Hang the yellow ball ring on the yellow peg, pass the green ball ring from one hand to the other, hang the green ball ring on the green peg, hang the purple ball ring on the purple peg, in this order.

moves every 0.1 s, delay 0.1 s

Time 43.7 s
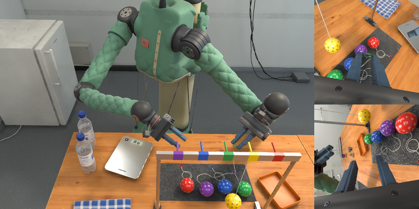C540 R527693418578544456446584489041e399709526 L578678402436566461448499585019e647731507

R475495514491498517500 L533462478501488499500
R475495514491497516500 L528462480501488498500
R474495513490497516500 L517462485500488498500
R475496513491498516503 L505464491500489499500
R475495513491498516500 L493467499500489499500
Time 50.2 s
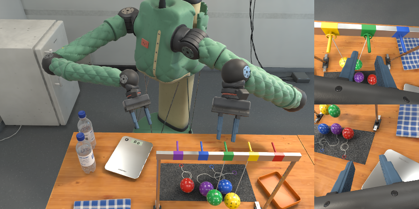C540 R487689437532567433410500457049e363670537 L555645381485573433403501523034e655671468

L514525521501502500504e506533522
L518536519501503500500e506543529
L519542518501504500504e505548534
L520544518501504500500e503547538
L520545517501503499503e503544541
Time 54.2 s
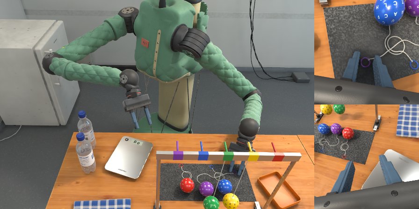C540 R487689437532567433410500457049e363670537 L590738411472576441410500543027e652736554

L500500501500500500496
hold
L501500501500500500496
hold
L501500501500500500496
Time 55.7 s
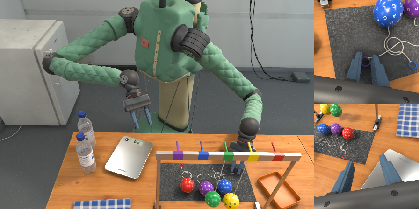C540 R487689436532567433410500457049e363670537 L590736411472575441410501543019e652736553

L490464501496506496500
L485458501494509494500e514482477
L479455501493511492500e515479472
L474452501492512492500e514478467
L472453501492511492500
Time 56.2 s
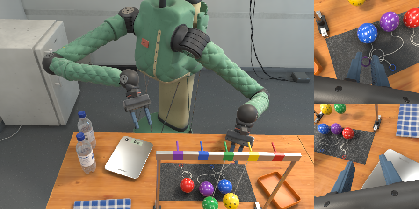C540 R487689437532567433410500457049e363670537 L582715411471573438418515556019e659728543

L470453501492511491500
L468452501492512491500
L468453501492512492500
L469452501492512492500e507469455
L470454501492512492500
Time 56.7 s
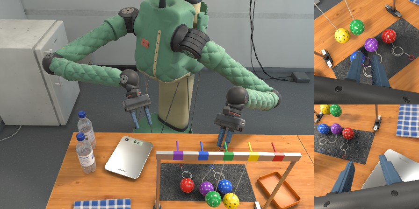C540 R487689436532567433410500457049e363670537 L565690411469568434436537568019e664716522

L473455501492512492500
L477457501492512491500
L483462496492512491500
L488469490492512492500e501474475
L494474488492511492500
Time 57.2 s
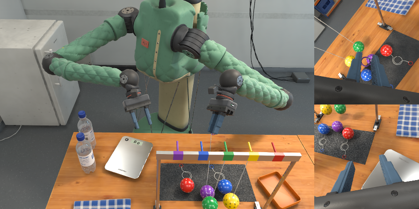C540 R487689436532567433410500457049e363670537 L552667408464563432463557573019e666697499

L499476490492511492500
L501475497492512492500
L501474505492512492500
L498472509492511491500
L494471510492511491500
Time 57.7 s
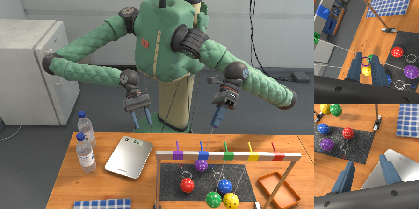C540 R487689437532567433410500457049e363670537 L552655407459560431486571569019e665693496

L487473505492512491500e500480485
L482476498492512492500
L476480487492512492500
L473486477492511492500
L468489470492512491500
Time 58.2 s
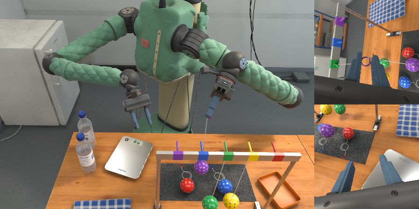C540 R487689437532567433410500457049e363670537 L543643404453557432513580558019e664683486

L466491467492512491500
L466494472491512491500e491462474
L469497481491511492500
L472498492492512492500
L476498501493511492500
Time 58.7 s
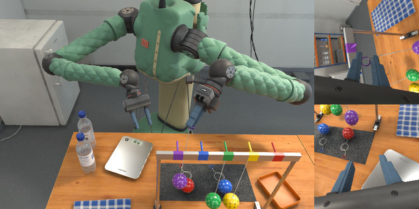C540 R487689436532567433410500457049e363670537 L525641389448555435538583540019e659664471

L479499506493510493500
L482499508494509494500
L488499506496506496500
L492498503498503498500
L496498502499502499500
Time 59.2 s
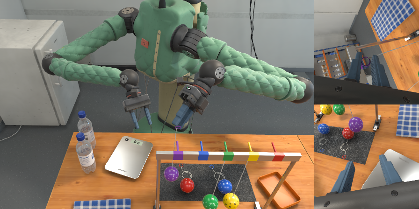C540 R487689437532567433410500457049e363670537 L516641391444554437552582524019e656657466

hold
L500498501
hold
hold
hold
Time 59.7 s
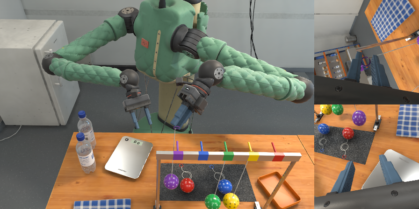C540 R487689437532567433410500457049e363670537 L515641391444555438553581523019e656656466

L500499500
L500499497
L500500492
L499502488
L499503486
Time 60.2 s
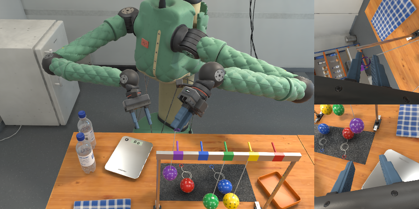C540 R487689437532567433410500457049e363670537 L515642388444555438553581523019e656656465

L500502485
L500501485
L500501484
L500501484
L500500484
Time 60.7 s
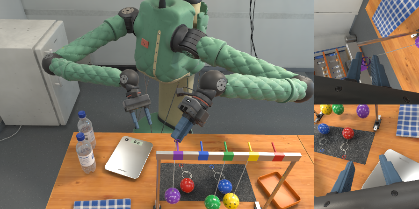C540 R487689437532567433410500457049e363670537 L515644378444555438553581523019e654653464

L500501486
L500502487
L500501492
L500500496
hold
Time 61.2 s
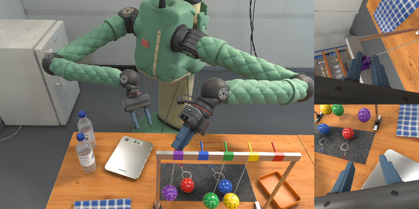C540 R487689436532567433410500457049e363670537 L515646371444555438553581523019e653651462

hold
hold
hold
hold
hold
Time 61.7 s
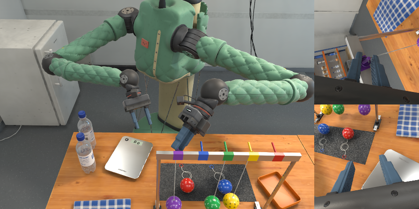C540 R487689437532567433410500457049e363670537 L515646370444555438553581523019e653651462

hold
L500498501500500500515
hold
hold
hold
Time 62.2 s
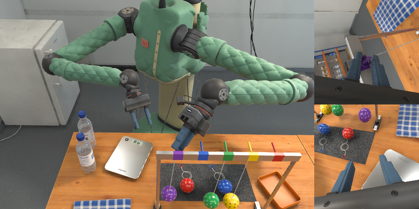C540 R487689437532567433410500457049e363670537 L515646370444555438553581523019e653651462

hold
hold
hold
hold
L500497503
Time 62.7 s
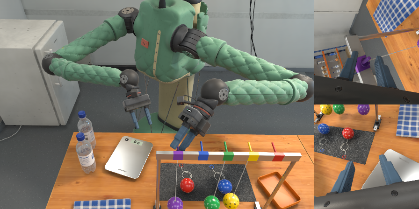C540 R487689437532567433410500457049e363670537 L515646370444555438553581523034e653651462

L501496507
L502495511
L504493518
L505490525500499500500
L506487533501498501500
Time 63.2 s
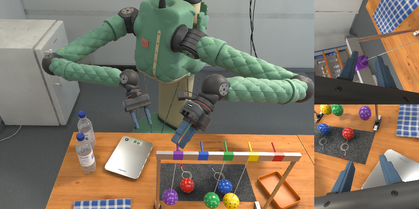C540 R487689436532567433410500457049e363670537 L516644376444555438553581524034e654653463

L505485539501497503506e507509509
L504485542502495505500e506507509
L502485545504493506511
L500482548505491508500
L500483548505490509505
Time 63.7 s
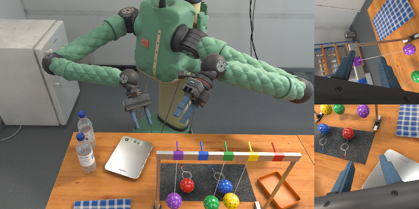C540 R487689437532567433410500457049e363670537 L519637398445553435543584532045e657659468

L500485543505492508500
L500487537504493506500
L500490527503495504500
L499493518502497503500
L499496509
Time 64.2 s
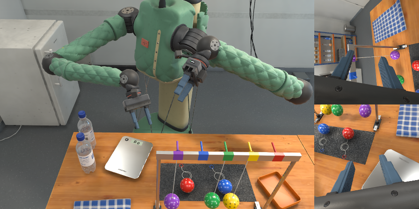C540 R487689437532567433410500457049e363670537 L519631417448551431528586543050e657660468

hold
L500498501500500500500
hold
hold
hold
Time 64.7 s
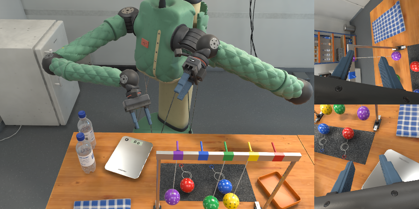C540 R487689437532567433410500457049e363670537 L519630418448551431527586544050e657660468

hold
hold
hold
hold
hold
